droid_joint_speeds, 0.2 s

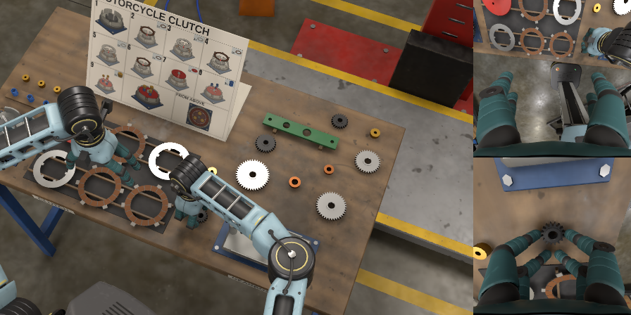R joints 83 4 -95 69 -94 83 76, 493 38 15, 0 0 -100, -98 18 0, 34, tips 19 -24 131, 19 26 131, -19 11 131, -19 -9 131. L joints 126 47 -97 98 -62 106 -36, 432 201 307, 0 0 -100, 0 -100 0, 112, tips 19 66 131, 19 -66 131, -19 -66 131, -19 66 131. Torso joints 684. Base. Camera -24 -207 1466, 43 11 -90, 28 -96 1

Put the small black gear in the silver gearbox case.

[0.00, 0.00, 0.00, 0.00, 0.00, 0.00, 0.00, 0.70, 0.000, 0.000, 0.000, 0.000, 0.000, 0.000, 0.000, 0.007, 0.000, 0.000, 0.005, 0.000, 0.00, 0.00, 0.00, 0.00, 0.00, 0.00, 0.00, 0.00, 0.000, 0.000, 0.000, 0.000, 0.000, 0.000, 0.000, 0.000, 0.000, 0.000, 0.000, 0.000, 0.000, 0.000, 0.000, 0.00]
